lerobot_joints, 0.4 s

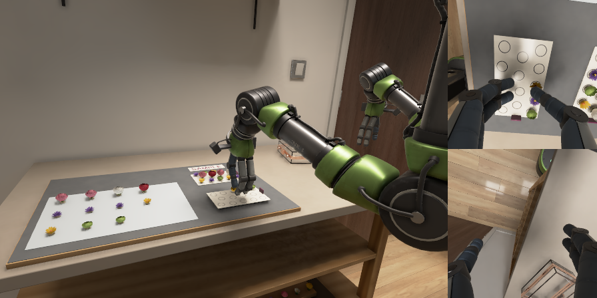R joints -5 16 106 -38 -103 -125, 559 -247 123, -1 0 -100, -42 91 0, 123, tips 0 -71 145, 12 70 146, -12 70 146. L joints 21 -8 122 12 -75 163, 444 336 50, 0 0 -100, 100 5 0, 24, tips 0 21 145, 12 -21 147, -12 -20 147. Torso joints 627. Base. Camera -140 607 337, 90 -35 -28, -35 -94 4
{"right_j1.pos": -4.7, "right_j2.pos": 16.0, "right_j3.pos": 106.0, "right_j4.pos": -38.2, "right_j5.pos": -102.8, "right_j6.pos": -125.4, "right_grip.pos": 98, "right_thumb_x.pos": 0.0, "right_thumb_y.pos": -70.8, "right_thumb_z.pos": 145.4, "right_index_x.pos": 11.5, "right_index_y.pos": 69.7, "right_index_z.pos": 146.5, "right_middle_x.pos": -11.5, "right_middle_y.pos": 69.7, "right_middle_z.pos": 146.5, "left_j1.pos": 21.1, "left_j2.pos": -8.2, "left_j3.pos": 121.8, "left_j4.pos": 12.4, "left_j5.pos": -75.3, "left_j6.pos": 162.7, "left_grip.pos": 19, "left_thumb_x.pos": 0.0, "left_thumb_y.pos": 20.9, "left_thumb_z.pos": 145.1, "left_index_x.pos": 11.5, "left_index_y.pos": -20.7, "left_index_z.pos": 146.9, "left_middle_x.pos": -11.5, "left_middle_y.pos": -20.2, "left_middle_z.pos": 146.6, "t1.pos": 626.6, "forward.pos": 0.0, "left.pos": 0.0, "turn_left.pos": 0.0}

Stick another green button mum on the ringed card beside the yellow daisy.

{"right_j1.pos": -4.8, "right_j2.pos": 16.0, "right_j3.pos": 106.1, "right_j4.pos": -38.2, "right_j5.pos": -102.9, "right_j6.pos": -125.4, "right_grip.pos": 98, "right_thumb_x.pos": 0.0, "right_thumb_y.pos": -71.0, "right_thumb_z.pos": 145.3, "right_index_x.pos": 11.5, "right_index_y.pos": 70.4, "right_index_z.pos": 146.7, "right_middle_x.pos": -11.5, "right_middle_y.pos": 70.4, "right_middle_z.pos": 146.7, "left_j1.pos": 31.1, "left_j2.pos": -4.6, "left_j3.pos": 120.8, "left_j4.pos": 18.3, "left_j5.pos": -80.3, "left_j6.pos": 154.5, "left_grip.pos": 19, "left_thumb_x.pos": 0.0, "left_thumb_y.pos": 21.1, "left_thumb_z.pos": 145.4, "left_index_x.pos": 11.5, "left_index_y.pos": -21.1, "left_index_z.pos": 146.9, "left_middle_x.pos": -11.5, "left_middle_y.pos": -20.3, "left_middle_z.pos": 146.5, "t1.pos": 626.5, "forward.pos": 0.0, "left.pos": 0.0, "turn_left.pos": 0.0}
